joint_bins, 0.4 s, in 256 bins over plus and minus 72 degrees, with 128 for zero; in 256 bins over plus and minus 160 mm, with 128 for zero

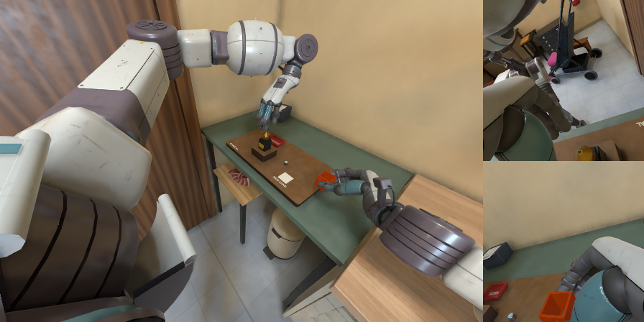R joints 106 35 -93 127 21 -50 134, 615 176 93, 1 82 -57, 100 -1 0, 34, tips 22 29 153, 30 83 154, 5 83 155. L joints 143 61 -116 87 127 -115 -137, 619 460 169, 0 -1 -100, 96 26 -1, 46, tips 21 -25 153, 34 -92 155, 9 -92 155. Torso joints 426. Base. Camera 190 68 476, 45 60 -66, 80 -60 0

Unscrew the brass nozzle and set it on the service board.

128 128 128 128 128 128 128 41 128 128 128 128 128 128 128 128 128 125 129 128 129 125 130 126 78 128 124 127 128 133 128 128 133 128 128 128 128 128
